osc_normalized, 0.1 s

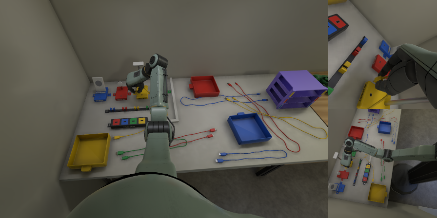R 775 -56 72, 24 1 -97, 30 95 8, 1, tips 19 41 149, 22 69 151, 8 54 76, -13 52 67. Base. Head -17 51. Camera 103 -22 720, 59 -18 -78, -29 -96 0

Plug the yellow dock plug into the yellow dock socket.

[0.000, 0.000, 0.000, 0.000, 0.000, 0.000, 0.99, 0.000, 0.000, 0.000, 0.000, 0.000, 0.000, 0.000, 0.000, 0.000, 0.000, 0.000, 0.000, 0.000, 0.000, 0.000, 0.000, 0.000]
